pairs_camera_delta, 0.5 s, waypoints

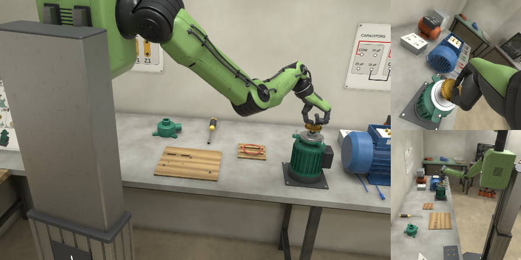R 436 -16 1250, -2 89 45, 99 9 -13, 0, tips 16 34 107, 19 54 109, 7 45 74, -10 41 66. Base. Camera 767, 2 -89 -46

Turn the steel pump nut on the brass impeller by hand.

position x=+0 y=+0 z=+0 rotation rx=-0.1 ry=+0.0 rz=+0.0 grip=+3 thumb thumb_x=-6 thumb_y=-1 thumb_z=-1 index index_x=+7 index_y=+3 index_z=+0 ring ring_x=+0 ring_y=+0 ring_z=-1 | base forward=+0 left=+0 turn_left=+0.0
